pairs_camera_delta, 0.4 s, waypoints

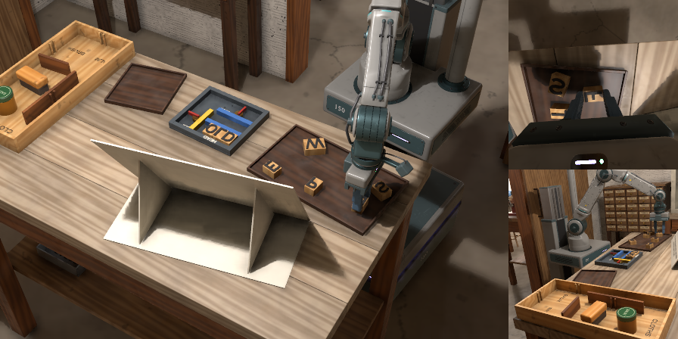R 241 66 1597, 2 71 71, -50 62 -61, 37. Camera 1224, -2 -70 -71

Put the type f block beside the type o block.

position x=-26 y=-41 z=-16 rotation rx=+0.3 ry=+9.3 rz=+8.9 grip=-10
